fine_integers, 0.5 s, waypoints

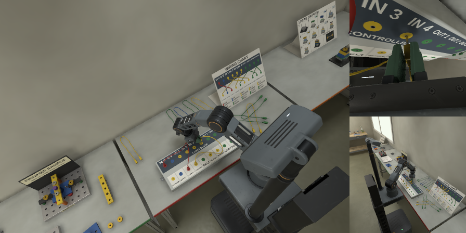R 450 148 83, -35 -41 -84, 75 -66 1, 12. Base. Camera -132 478 1287, 55 -20 -81, -50 -85 -13
45041,14838,8284,25519,11564,-7412,1164,0,0,0

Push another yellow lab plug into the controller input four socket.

45032,14823,7526,25521,11563,-7406,0,-12,0,0
